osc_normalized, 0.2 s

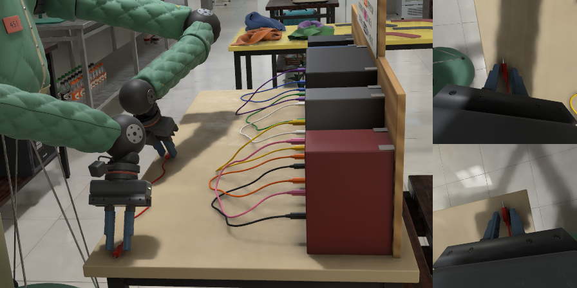R 571 -592 19, 0 -50 -86, -100 0 0, 23. L 549 -76 18, 18 47 -86, 94 -35 0, 26. Base. Camera 946 -1605 567, -16 93 -32, 99 15 -7

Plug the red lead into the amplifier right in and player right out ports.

[-0.001, -0.001, -0.011, 0.000, 0.000, 0.000, 0.58, 0.000, -0.003, -0.009, 0.000, 0.000, 0.000, 0.53, 0.000, 0.000, 0.000]
